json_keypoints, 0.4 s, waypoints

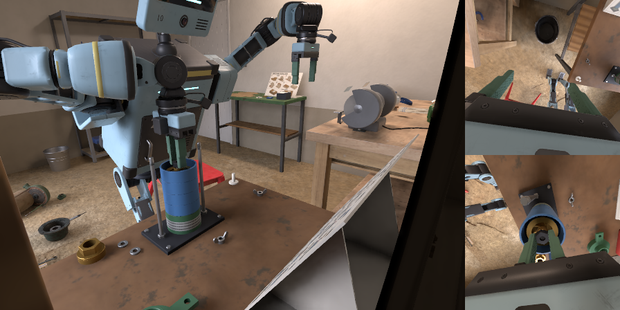R 425 -213 193, 1 0 -100, 100 -6 1, 24. L 455 335 349, 0 0 -100, 0 -100 0, 110. Base. Camera 935 -555 422, -65 68 -34, 73 68 -2
{"right": {"points": [424.1, -212.8, 312.6, 403.0, -211.7, 192.4, 447.0, -214.2, 192.7]}, "left": {"points": [455.2, 335.0, 469.4, 455.3, 270.0, 349.4, 455.2, 400.0, 349.4]}, "base": [0.0, 0.0, 0.000]}

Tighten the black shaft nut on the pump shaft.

{"right": {"points": [424.0, -213.6, 312.5, 417.0, -199.5, 192.4, 434.1, -227.8, 192.7]}, "left": {"points": [455.2, 334.9, 469.3, 455.3, 269.9, 349.3, 455.2, 399.9, 349.3]}, "base": [-0.2, -0.1, 0.000]}
